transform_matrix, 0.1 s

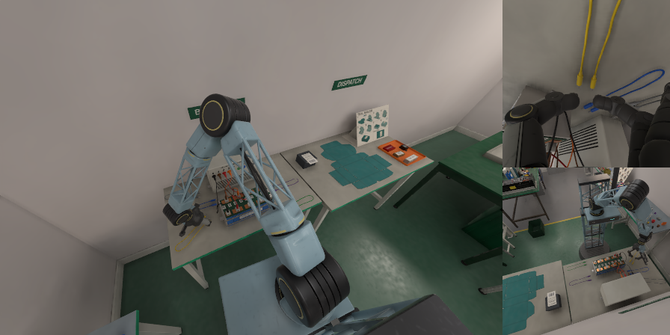R 560 290 68, 34 -23 -91, 70 71 8, 20, tips 0 -23 158, 30 125 157, 0 20 160, -30 125 157. Camera 17 177 954, 67 -23 -71, -33 -94 0
matrix: -0.634 0.696 0.336 0.560 0.663 0.714 -0.227 0.290 -0.398 0.078 -0.914 0.068; gripper: 0.020; thumb: 0.000 -0.023 0.158; index: 0.030 0.125 0.157; middle: 0.000 0.020 0.160; ring: -0.030 0.125 0.157

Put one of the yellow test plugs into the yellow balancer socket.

matrix: -0.633 0.695 0.340 0.559 0.660 0.714 -0.231 0.290 -0.404 0.078 -0.912 0.065; gripper: 0.019; thumb: 0.000 -0.022 0.158; ring: -0.030 0.124 0.157
